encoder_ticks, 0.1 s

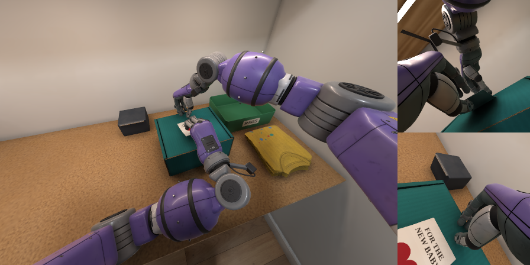R joints 114 17 -82 73 84 -56 -3, 616 58 131, 0 0 -100, 54 84 0, 13, tips 15 33 124, 21 61 126, 4 61 125, -13 62 122. L joints 58 4 -68 112 -72 -102 63, 498 9 157, 76 37 -53, -48 -23 -85, 14, tips 15 -31 125, 21 -60 125, 4 -60 125, -13 -60 122. Torso joints 364. Base. Head 0 46. Camera 186 0 464, 70 0 -72, 0 -100 0
3347,2243,1111,2876,2999,1407,2016,13,15,33,124,21,61,126,4,61,125,-13,62,122,2709,2098,1270,3321,1231,891,2760,14,15,-31,125,21,-60,125,4,-60,125,-13,-60,122,364,0,0,2048,2048,2570

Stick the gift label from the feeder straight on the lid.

3366,2247,1100,2880,3015,1406,2020,13,15,32,124,21,61,126,4,61,125,-13,62,122,2707,2097,1268,3318,1230,891,2763,9,15,-32,124,21,-55,125,4,-57,125,-13,-54,122,364,0,0,2048,2048,2572
